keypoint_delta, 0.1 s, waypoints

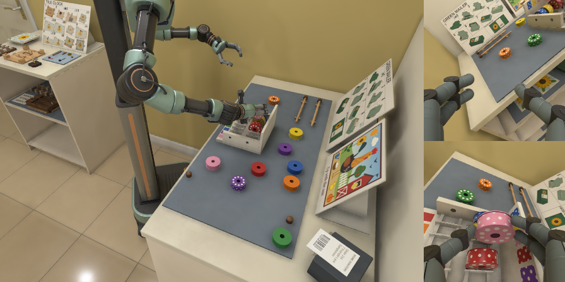R 183 658 947, 57 45 69, 81 -45 -38, 48, tips 0 -33 145, 12 30 146, -12 34 147. L 124 636 1403, 73 37 -58, -67 54 -51, 55, tips 0 37 145, 12 -35 146, -12 -36 147. Base. Camera 782, 0 66 76, 100 0 0

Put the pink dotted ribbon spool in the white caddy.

R500500500512493495489506506t500511498i500496499m500487498 L500500501503498502497503497t500500500i500500500m500500500 B500500500
